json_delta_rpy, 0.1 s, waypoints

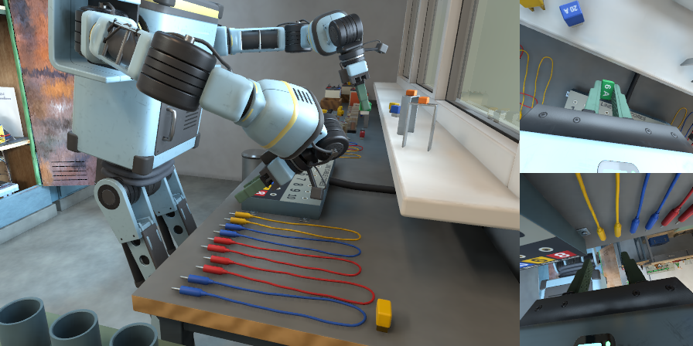R 343 -254 63, -78 -1 -63, 0 -100 1, 52. L 575 122 212, 34 6 -94, 15 -99 -1, 19. Base. Camera 558 -946 347, -25 92 -32, 96 26 2

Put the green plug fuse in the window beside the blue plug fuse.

{"right": {"position": {"x": 0.0, "y": -0.2, "z": -0.9}, "rotation": {"roll": 0.0, "pitch": 0.0, "yaw": -0.1}}, "left": {"position": {"x": 86.3, "y": 8.6, "z": -0.3}, "rotation": {"roll": 0.0, "pitch": -0.1, "yaw": -0.8}, "grip": 0.14}, "base": {"forward": -0.6, "left": 0.4, "turn_left": 0.0}}
